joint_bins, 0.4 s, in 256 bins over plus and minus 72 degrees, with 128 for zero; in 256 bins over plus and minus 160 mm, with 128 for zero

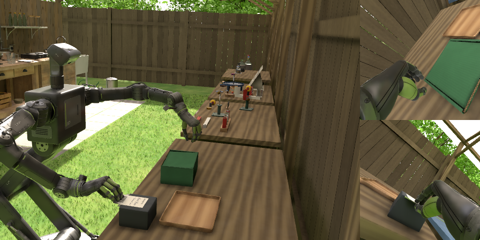R joints 77 83 -121 109 -69 -55 150, 504 -408 882, 85 2 -53, 53 1 85, 0, tips 15 38 124, 21 52 126, 4 53 124, -12 51 122, -27 49 110. L joints 94 34 -92 70 82 -52 16, 664 161 957, 7 -1 -100, -91 41 -6, 22, tips 15 -28 124, 21 -65 126, 4 -66 125, -12 -66 121, -27 -68 110. Torso joints 359. Base. Camera 962 -1571 1514, -20 95 -25, 98 21 5

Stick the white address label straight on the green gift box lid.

134 132 135 132 135 140 121 1 128 128 128 128 127 128 128 128 128 128 128 128 128 128 128 128 128 128 128 128 128 128 58 128 128 128 128 128 128 128 128 128 128 128 128 128 128 128 128 128 128 128
